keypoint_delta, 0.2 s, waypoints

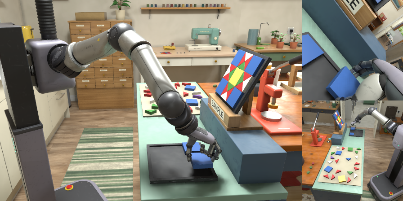R 146 414 609, -1 100 0, 100 1 7, 53, tips 13 6 105, 20 72 105, 6 72 105, -8 36 47. Base. Camera 1269, 0 36 93, 100 0 0

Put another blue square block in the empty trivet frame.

R501509496517500501487498498t501511500i499495500m500493499r500500500 B500500500
